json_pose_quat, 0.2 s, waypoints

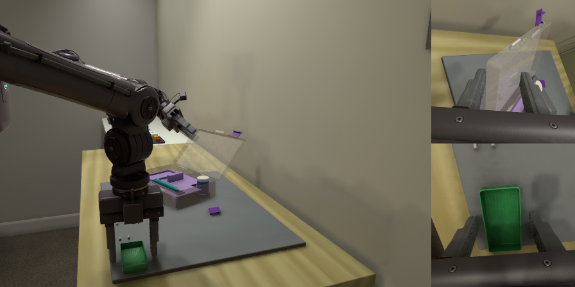R 342 -375 29, 0 0 -100, 99 -14 0, 64. L 656 78 148, 42 -77 -48, -45 -64 62, 42. Base. Camera 218 -971 375, 43 87 -22, 90 -44 1
{"right": {"position": [0.342, -0.375, 0.029], "rotation": [0.001, -0.754, -0.657, 0.000], "gripper": 0.064}, "left": {"position": [0.656, 0.078, 0.148], "rotation": [0.408, 0.852, -0.120, 0.305], "gripper": 0.042}, "base": [0.000, 0.000, 0.000]}

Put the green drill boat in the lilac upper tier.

{"right": {"position": [0.342, -0.376, 0.029], "gripper": 0.043}, "left": {"rotation": [0.409, 0.852, -0.120, 0.305]}}
